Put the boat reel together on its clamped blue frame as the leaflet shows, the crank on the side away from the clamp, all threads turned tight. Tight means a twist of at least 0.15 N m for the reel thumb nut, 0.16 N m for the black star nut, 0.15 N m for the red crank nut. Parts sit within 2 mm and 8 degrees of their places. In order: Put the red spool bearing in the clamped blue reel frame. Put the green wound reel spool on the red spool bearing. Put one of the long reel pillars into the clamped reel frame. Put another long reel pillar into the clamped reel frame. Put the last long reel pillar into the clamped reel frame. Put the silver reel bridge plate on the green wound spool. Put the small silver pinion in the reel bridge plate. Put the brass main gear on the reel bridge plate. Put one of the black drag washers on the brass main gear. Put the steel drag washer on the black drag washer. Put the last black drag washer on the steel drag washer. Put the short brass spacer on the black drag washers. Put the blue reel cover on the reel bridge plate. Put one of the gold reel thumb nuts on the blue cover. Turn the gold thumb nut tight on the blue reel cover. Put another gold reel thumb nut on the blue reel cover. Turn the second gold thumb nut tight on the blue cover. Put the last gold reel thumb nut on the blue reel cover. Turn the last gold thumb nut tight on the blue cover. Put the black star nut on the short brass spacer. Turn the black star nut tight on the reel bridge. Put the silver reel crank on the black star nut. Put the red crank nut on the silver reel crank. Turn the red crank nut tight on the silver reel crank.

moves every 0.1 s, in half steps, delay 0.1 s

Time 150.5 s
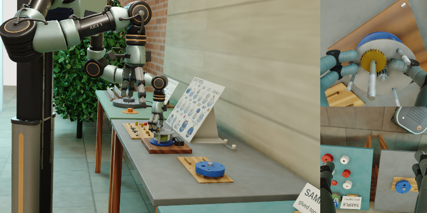C510 R483542525503600500463501593126t500425646i512574647m488574647e409506505 L502608693500600499535501594046t500532629i512469630m488469631e424537706

L498446501i500503499m500503499
L496414508t500501500i500501500m500501500
L490404519t500502501
L472434551i500500501m500501501
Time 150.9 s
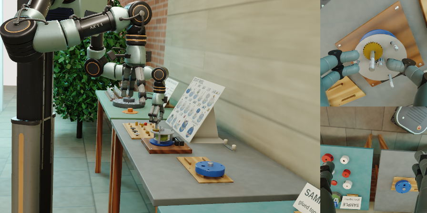C510 R483542525503600500463501593126t500425646i512574647m488574647e409506505 L502595694500600499535501594040t500528629i512472630m488471630e424536710

L456482585m500500501
L446520604501498502500t500498499i500502500m500502500
L448542600t500499500m500502500
L449554599t500498499m500502499
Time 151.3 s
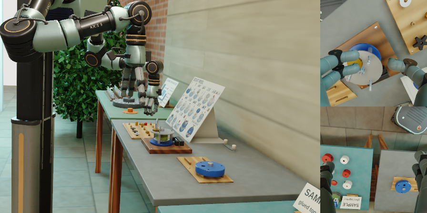C510 R483542526503600500463501593126t500425646i512574647m488574647e409506505 L493593711500600500534500594040t500529629i512472631m488472631e419525732

L450554596t500499500i500501500m500502500
L450554596i500501500
L448554597t500499500i500502500m500502500
L448554597502498499500
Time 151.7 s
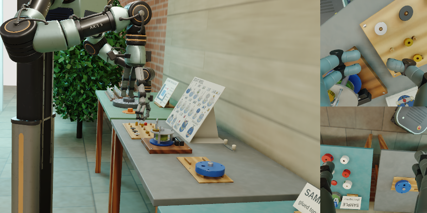C510 R483542526503600500463501593126t500425646i512574647m488574647e409506505 L483605731499600500534501594037t500527629i512473630m488474631e415511747

L450552593t500499500
L462540573t500499500i500501500m500502500
L471528553t500501500i500500501m500500501
L483514527t500499500i500500501m500500501
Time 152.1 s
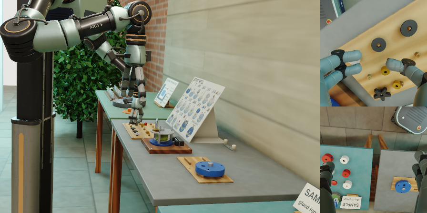C510 R483542526503600500463501593126t500425646i512574647m488574647e409506505 L474615748500600500533500594034t500527629i512475630m488475630e413505752

Lm500499500
Lt500499500
Li500500499m500500499
hold
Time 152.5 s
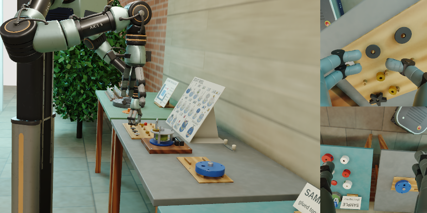C510 R483542526503600500463501593126t500425646i512574647m488574647e409506505 L473616750500600500533500594034t500526629i512475631m488475631e413505752

hold
hold
L500498497
hold
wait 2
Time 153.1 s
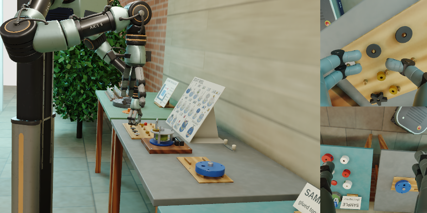C510 R483542526503600500463501593126t500425646i512574647m488574647e409506505 L473616750500600500533500594034t500526629i512475630m488475630e413505752

L498522501
L498544501
L497552500
L497542500
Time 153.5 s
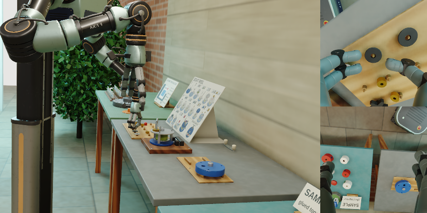C510 R483542526503600500463501593126t500425646i512574647m488574647e409506505 L473622750500600500533500594034t500526629i512475630m488475630e413510748

L497526500
hold
hold
L498498501
hold
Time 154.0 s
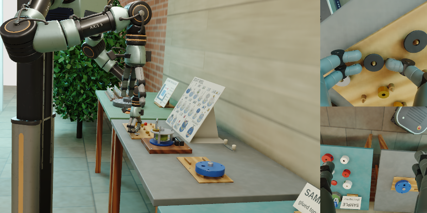C510 R483542526503600500463501593126t500425646i512574647m488574647e409506505 L473626750500600500533500594034t500526629i512475630m488475630e414515743

hold
Lt500495500i500505500m500505500
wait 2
Lt500497500i500505500m500505500
Li500505500m500505500
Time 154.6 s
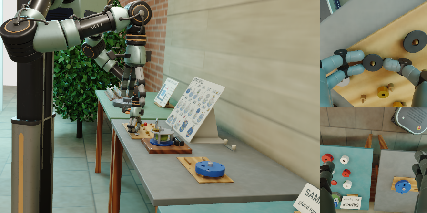C510 R483542526503600500463501593126t500425646i512574647m488574647e409506505 L473626750500600500533500594026t500522629i512479630m488479630e414515743

Lt500503500m500500501
Lt500501500i500499500m500501500
Lt500498499i500500499m500501499
Li500501499m500502499
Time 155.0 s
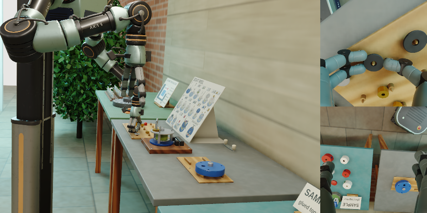C510 R483542526503600500463501593126t500425646i512574647m488574647e409506505 L473626750500600500533500594024t500523630i512482631m488481631e414515743

Lt500498499
Lt500498499i500502500m500503499
hold
hold
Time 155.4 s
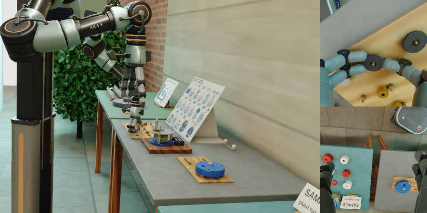C510 R483542526503600500463501593126t500425646i512574647m488574647e409506505 L473626750500600500533500594023t500522629i512482630m488481631e414515743

L499484498t500497499i500502499
L501468494m500503499
L512452477
L526442453
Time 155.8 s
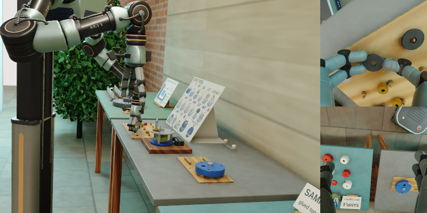C510 R483542526503600500463501593126t500425646i512574647m488574647e409506505 L473623749500600500533500594022t500521629i512483630m488482631e413513745

L537440431
L543442418
L547442412500502500500i500502499
L548442411
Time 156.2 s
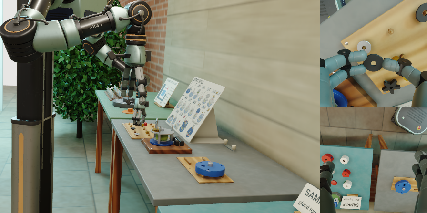C510 R483542526503600500463501593126t500425646i512574647m488574647e409506505 L480612737500600500533500594022t500521629i512483630m488482630e414511747

L548442414
L550442412
L547444415498502501500
L547446412
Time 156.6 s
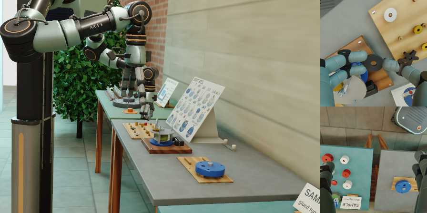C510 R483542526503600500463501593126t500425646i512574647m488574647e409506505 L491600718500600501534499594022t500521629i512483630m488482630e417520739

L547456412
L547468415
L540482426
L526496447500502500500
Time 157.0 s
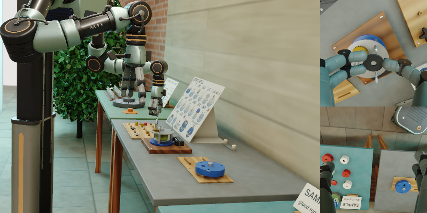C510 R483542526503600500463501593126t500425646i512574647m488574647e409506505 L501590700500600500535500594022t500521629i512483630m488482630e424533720

L512502474
hold
hold
L497500503
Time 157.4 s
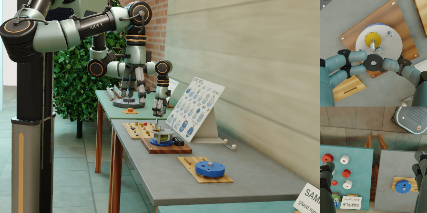C510 R483542525503600500463501593126t500425646i512574647m488574647e409506505 L505590693499600500536500593022t500521629i512483630m488482630e428536710

hold
L487510500499500496500
L477522503499500493500
L480526504501500494500
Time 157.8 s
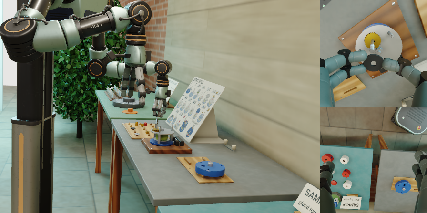C510 R483542526503600500463501593126t500425646i512574647m488574647e409506505 L504591693500600500536500593022t500521629i512483630m488482630e426536710

L490528503
L496538501
L498552501
L500552500
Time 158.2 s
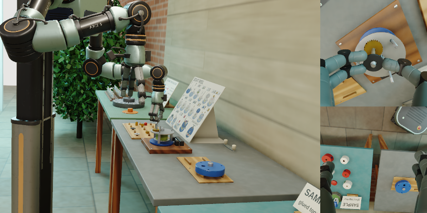C510 R483542526503600500463501593126t500425646i512574647m488574647e409506505 L502598693503600500536499593022t500521629i512483630m488482630e422536709

L500540500
L498520501
hold
hold
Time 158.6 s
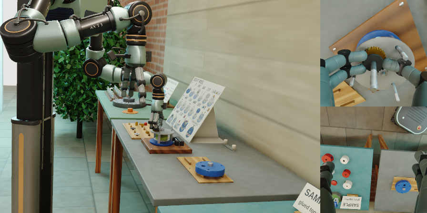C510 R483542525503600500463501593126t500425646i512574647m488574647e409506505 L502606693503600500536499593022t500521629i512483630m488482630e423537706

hold
L498500501
hold
L497500503
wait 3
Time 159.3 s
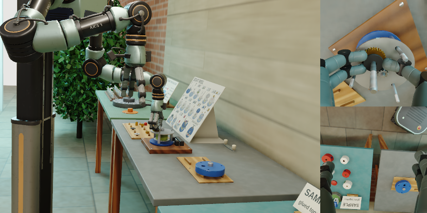C510 R483542525503600500463501593126t500425646i512574647m488574647e409506505 L502606693503600500536499593022t500521629i512483630m488482630e422537707

Lt500498500i500501500m500501500
Lt500500501i500501500m500501500
Lt500502500i500498500m500498500
Lt500503500i500497500m500497500
Lt500505500i500495500m500496500
Li500495500m500495500
Lt500504500m500495500
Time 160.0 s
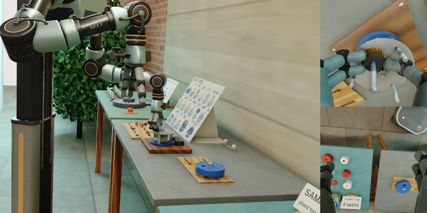C510 R483542525503600500463501593126t500425646i512574647m488574647e409506505 L502606693503600500536499593026t500524629i512481630m488480630e422537707

Lt500502500i500496500
hold
L498500501t500499500m500500501
Lt500499500
Li500500501
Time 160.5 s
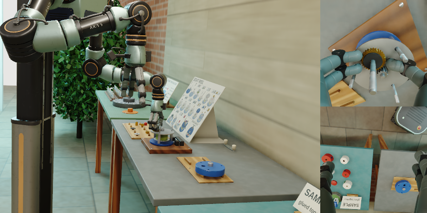C510 R483542525503600500463501593126t500425646i512574647m488574647e409506505 L502606693503600500536499593034t500527629i512476630m488475631e422537707

Li500500501
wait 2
L498474501
L497446503
L493420511
L486412524
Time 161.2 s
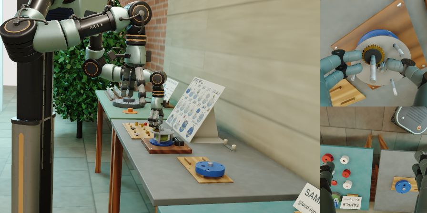C510 R483542525503600500463501593126t500425646i512574647m488574647e409506505 L502601693503600500536499593033t500526629i512475630m488476631e422537708

L469446554
L451496582500500503500
L444538593
L444558590500502503500
